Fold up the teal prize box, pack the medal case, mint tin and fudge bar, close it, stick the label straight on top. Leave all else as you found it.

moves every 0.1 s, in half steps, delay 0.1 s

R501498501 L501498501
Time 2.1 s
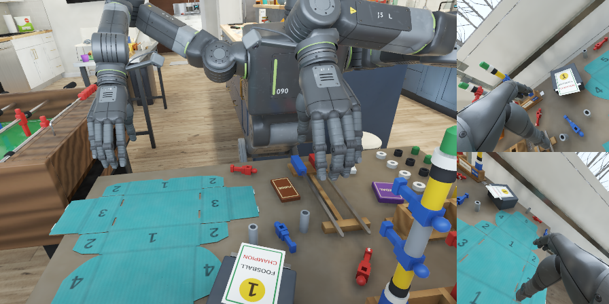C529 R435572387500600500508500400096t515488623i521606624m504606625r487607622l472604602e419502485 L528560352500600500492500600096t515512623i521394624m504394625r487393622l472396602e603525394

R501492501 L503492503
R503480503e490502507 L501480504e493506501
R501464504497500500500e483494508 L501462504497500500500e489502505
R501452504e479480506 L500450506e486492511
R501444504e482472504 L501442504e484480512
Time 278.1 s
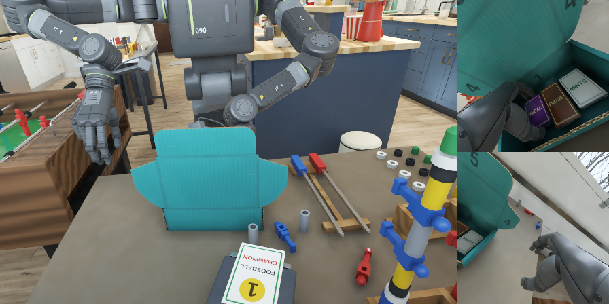C529 R425574389500600498498498400060t514509625i524584625m507584625r490540567l478539559e361501455 L495610382500600499502501600069t515495624i524411625m506411625r490458556l478459551e556539454

Lt500502500i500497500m500497500
Lm500497500
Lm500497500
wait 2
L500482503
L498454504
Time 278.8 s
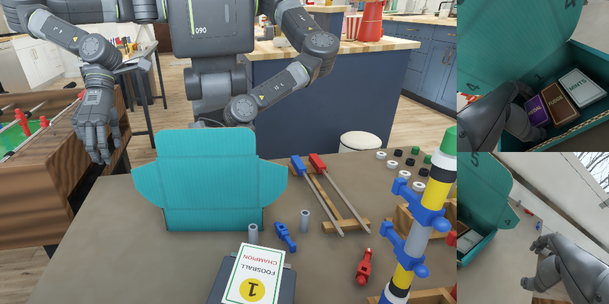C529 R425574389500600498498498400060t514509625i524584625m507584625r490540567l478539559e362501455 L495610382500600499502501600074t515497624i524408625m506407626r490458556l478459551e556539454

L497430506t500501500m500501500r500501502l500501501
L498422510l501502502
L498422513m500502500r500501506l501502505
L502422517i500501500r500501504e520462492
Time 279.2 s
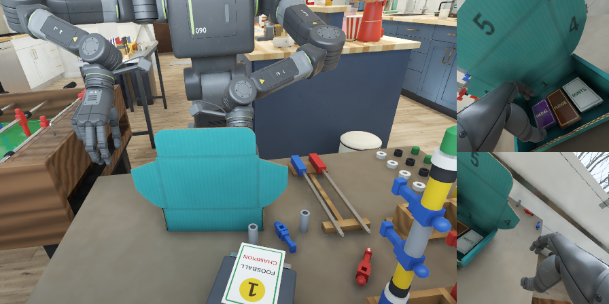C529 R425574389500600498498498400060t514509625i524584625m507584625r490540567l478539559e361501455 L495598383500600498502502600074t515497624i524408625m506408626r490459558l479460552e559535453

L521430516t500495500i500506500m500505500r500500507l500500506e533462497
L553444513r500500505e553466510
L583456509t500495500i500506500m500505500l500500503e570470522
L592458507t500499500i500502500m500501500
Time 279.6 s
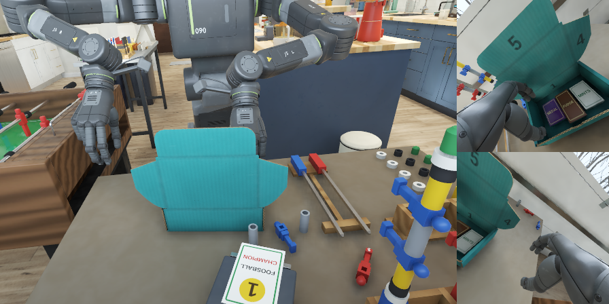C529 R425574389500600498498498400060t514509625i524584625m507584625r490540567l478539559e361501455 L501586385500600498502502600065t515493624i524414625m506413626r490460566l478461559e566528453

L593460508t500494500i500504500m500503499r500500499l501500499
L592460507t500499500i500501500m500501500r501500500l501500500
L593460508t500495500i500503500m500503500r500500499l500500499
L592460507t500501500i500499500m500501500r500500501l500500501
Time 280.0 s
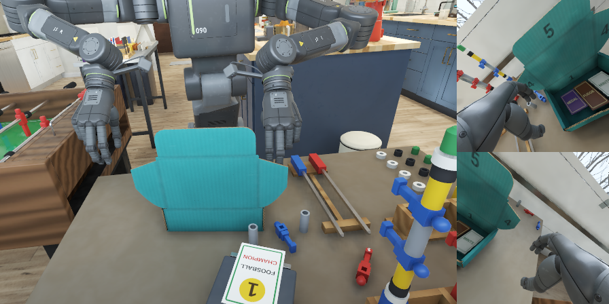C529 R425574389500600498498498400060t514509625i524584625m507584625r490540567l478539559e361501455 L519579386500600498502502600059t515490624i524417625m506415625r490460566l479461559e580523460

L573468505
L540482504e524482516
hold
L501498501
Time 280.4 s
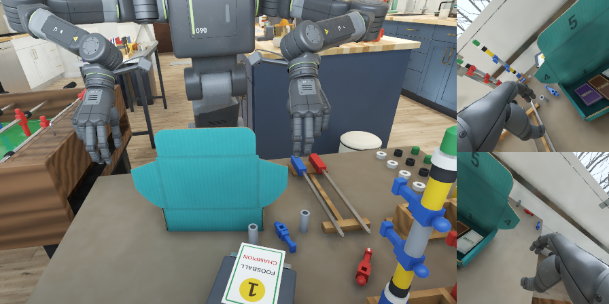C529 R425574389500600498498498400060t515509625i524584625m507584625r490540567l478539559e361501455 L530574387500600498502502600059t515490624i524416625m506416625r490460566l479461560e590520466

hold
hold
R501494501 L500496503
Re499504501 Le500506497
Re497512503 L500496503e503512497
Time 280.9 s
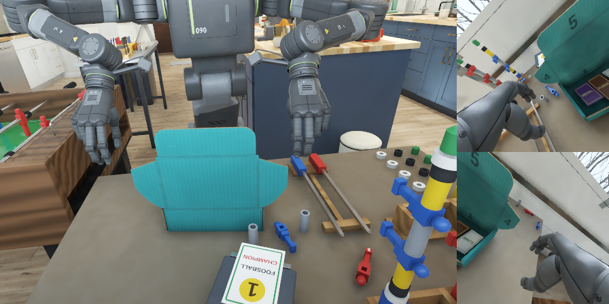C529 R425574389500600498498498400060t514509625i524584625m507584625r490540567l478539559e361501455 L530574387500600499502501600059t515490624i524416625m506416625r490460566l479461560e590519466

R501498504e494520503 Le504520496
Re493524504 Le506520495
Re493528504 Le507524493
Re493530504 L501494501e506524492
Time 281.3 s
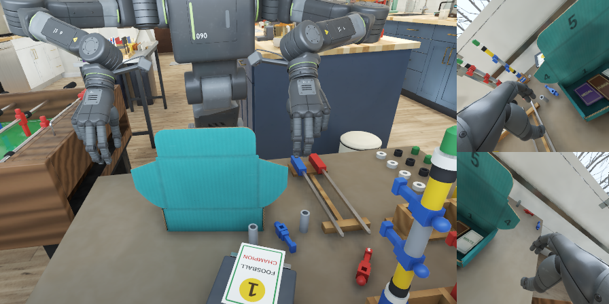C529 R425574389500600498498498400060t514509625i524584625m507584625r490540567l478539559e361504456 L530574387500600499502501600059t515491624i524416625m506416625r490460566l479461560e590522465

Re494532503 Le506526492
Re494532503 Le506524492
Re494532500 L501498501e506526492
Re494530500 Le505526490
